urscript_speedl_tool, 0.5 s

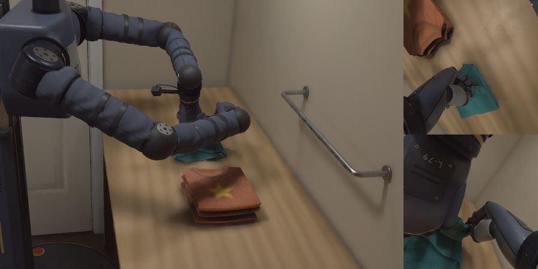R 107 767 1560, -12 85 51, -5 -52 85, 0, tips 15 38 124, 21 53 126, 4 52 127, -12 47 122, -28 49 109. L -12 776 1535, -17 67 72, -29 -74 61, 0, tips 10 -50 120, 21 -57 126, 0 -59 127, -13 -51 122, -28 -51 109. Camera 864, 3 46 89, 100 -7 0

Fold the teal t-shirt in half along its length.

speedl(in_tool([0.019, 0.110, -0.023, 0.15, -0.01, 0.01]), a=5) # right
rq_move(255) # right
set_thumb([0.000, 0.000, 0.000]) # right
set_index([0.000, 0.000, 0.000]) # right
set_middle([0.000, 0.000, 0.000]) # right
set_ring([0.000, 0.000, 0.000]) # right
set_little([0.000, 0.000, 0.000]) # right
speedl(in_tool([-0.016, 0.108, 0.011, 0.26, 0.03, 0.01]), a=5) # left
rq_move(255) # left
set_thumb([0.000, 0.000, 0.000]) # left
set_index([0.000, 0.000, 0.000]) # left
set_middle([0.000, 0.000, 0.000]) # left
set_ring([0.000, 0.000, 0.000]) # left
set_little([0.000, 0.000, 0.000]) # left
